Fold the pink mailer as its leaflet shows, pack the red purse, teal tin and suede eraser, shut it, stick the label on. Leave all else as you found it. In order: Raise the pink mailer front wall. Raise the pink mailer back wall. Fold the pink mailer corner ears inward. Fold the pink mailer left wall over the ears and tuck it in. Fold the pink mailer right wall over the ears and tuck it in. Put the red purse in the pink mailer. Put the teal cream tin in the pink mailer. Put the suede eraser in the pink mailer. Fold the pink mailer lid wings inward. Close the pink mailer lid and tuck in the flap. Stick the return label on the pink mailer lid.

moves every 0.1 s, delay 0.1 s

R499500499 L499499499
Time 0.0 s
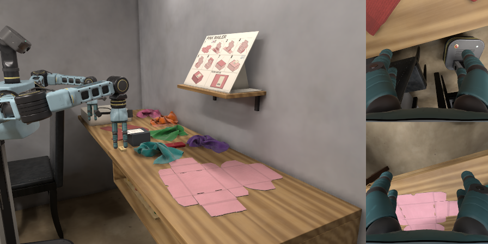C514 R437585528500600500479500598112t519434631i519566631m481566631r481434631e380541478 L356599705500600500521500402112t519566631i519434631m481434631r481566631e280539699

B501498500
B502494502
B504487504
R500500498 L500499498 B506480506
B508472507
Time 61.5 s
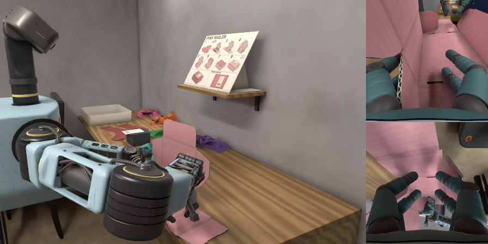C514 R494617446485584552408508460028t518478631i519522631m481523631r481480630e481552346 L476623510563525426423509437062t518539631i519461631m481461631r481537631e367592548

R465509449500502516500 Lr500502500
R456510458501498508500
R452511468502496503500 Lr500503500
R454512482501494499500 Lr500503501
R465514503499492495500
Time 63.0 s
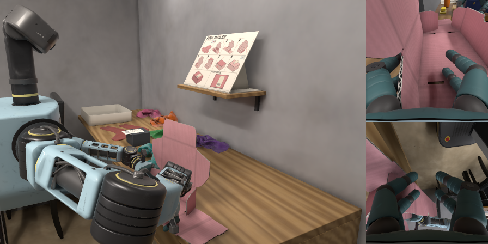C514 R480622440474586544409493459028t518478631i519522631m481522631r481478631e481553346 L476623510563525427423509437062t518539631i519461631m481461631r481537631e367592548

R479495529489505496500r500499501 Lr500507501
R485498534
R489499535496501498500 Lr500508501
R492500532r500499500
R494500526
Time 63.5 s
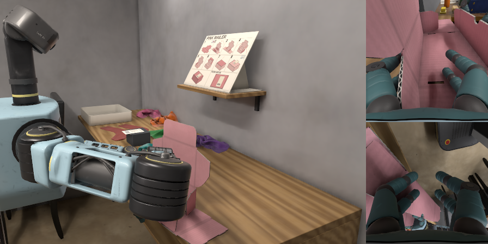C514 R472620453481593533405492469028t518478631i519522631m481522631r481478632e491552361 L476623510563525427423509437061t518539631i519461631m481461631r481538631e367592548

Lr500508501
Li500500499
Lr500509500
R501501502
hold
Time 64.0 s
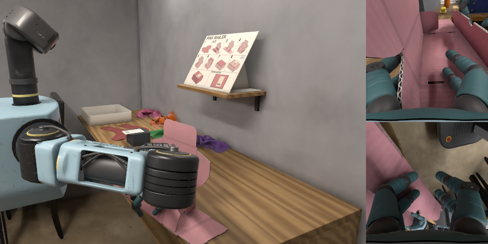C514 R470620459482593532405492469028t518478631i519522631m481522631r481478631e494552368 L476623510563525427423509437061t518539631i519461631m481461631r481538631e367592548

hold
hold
R510488497497500499500t500491500i500510500m500510500r500488499 Lr500509500
R519475494494500497500t500485500i500515500m500515500r500480499e500483499 Li500500501e500504497
R524463493491501495500r500478498e500476502 Lr500510500
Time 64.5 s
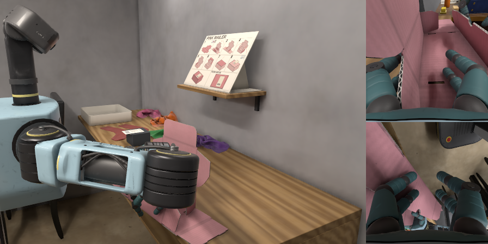C514 R471618459482593531405492469037t518473631i519526631m481526631r481474631e494552368 L476623510563525427423509436061t518539631i519461630m481461631r481538631e367592548

R523459494489503495500r500482499
R518466497488515496500r500486499
R512478499488528499500r500494500
R508489500489540500500r500505501
R506495500490546501500r500508501
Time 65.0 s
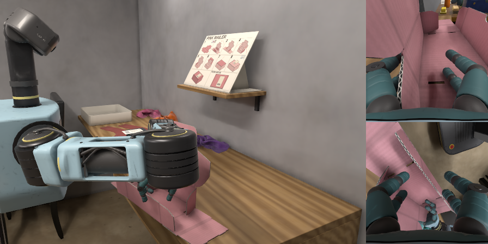C514 R479606456491598520401493488058t518463631i519537631m481537631r481454630e494544370 L476623510564525427423509436061t518539631i519461631m481461631r481538631e367593549

R506498501490549501500r500508501e504490516
R505499501490550501500e504489519 Lr500511501
R505500501490550501500e504490519
R505500501490550501500e503491520
R505500501490548501500e502491521
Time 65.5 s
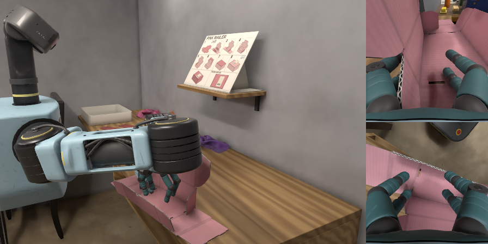C514 R481605456499600509415495552058t518463631i519537631m481537631r481463631e496540376 L476623510564524427423509436061t518539631i519461631m481461631r481539631e367592548

R505500501491544501500
R504500501494531501500
R503500501497518500500 Lr500511500
hold
Li500500499
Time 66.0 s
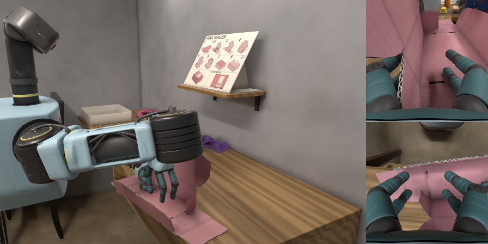C514 R482604457501600500447500585058t518463631i519537631m481537631r481463631e496538382 L476623510563525427423509436061t518539631i519461631m481461631r481539631e367592548

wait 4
R501501500
R502502500 Li500500501
hold
hold
Lr500511499
